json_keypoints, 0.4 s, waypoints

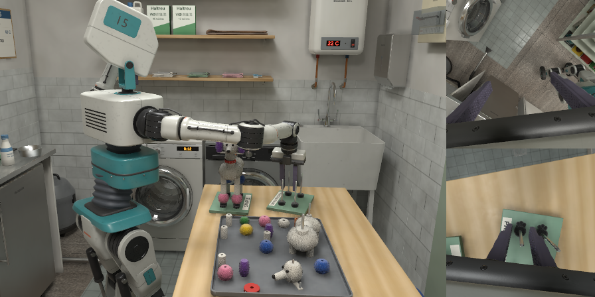R 565 -408 52, 16 7 -98, 42 -91 0, 37. L 350 476 437, 0 0 -100, 0 -100 0, 128. Base. Camera -689 -1346 621, 66 71 -25, 73 -68 1
{"right": {"points": [546.2, -417.0, 169.7, 553.3, -382.4, 51.5, 577.4, -434.0, 51.5]}, "left": {"points": [350.1, 476.2, 557.2, 350.1, 402.3, 437.1, 350.1, 550.3, 437.2]}, "base": [0.0, 0.0, 0.000]}

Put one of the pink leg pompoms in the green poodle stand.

{"right": {"points": [544.6, -417.2, 247.8, 550.1, -383.0, 129.4, 574.7, -434.3, 129.4]}, "left": {"points": [349.9, 476.3, 557.2, 350.0, 402.4, 437.1, 350.0, 550.4, 437.2]}, "base": [-0.2, 0.0, 0.000]}
